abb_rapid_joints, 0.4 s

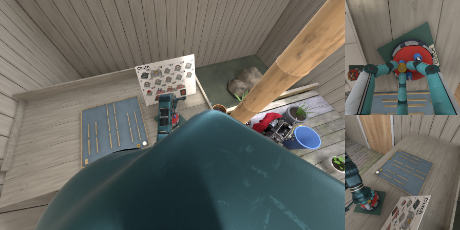R joints 53 18 79 -11 -58 -163, 346 -391 96, 0 -1 -100, -38 93 -1, 23, tips 0 -20 152, 17 10 152, -17 10 152. Torso joints 830. Base. Head -53 63. Camera 68 -50 885, 28 -36 -89, -79 -61 0
MoveAbsJ [53.5,18.0,78.6,-11.1,-57.5,-162.9], vmax, fine, tool0;
g_MoveTo 23.0;
Set_thumb [0.0,-20.3,151.8];
Set_index [16.6,9.6,151.8];
Set_middle [-17.3,10.0,152.2];
Set_torso [830.0];
Set_base [0.0,0.0,0.0];
Set_head [-52.6,62.8];

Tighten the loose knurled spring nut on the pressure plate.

MoveAbsJ [53.6,17.9,78.7,-10.9,-57.5,-163.1], vmax, fine, tool0;
g_MoveTo 24.8;
Set_thumb [0.0,-21.2,151.8];
Set_index [16.9,10.0,151.9];
Set_middle [-17.5,9.5,152.3];
Set_base [0.1,0.0,0.0];
Set_head [-52.5,62.8];
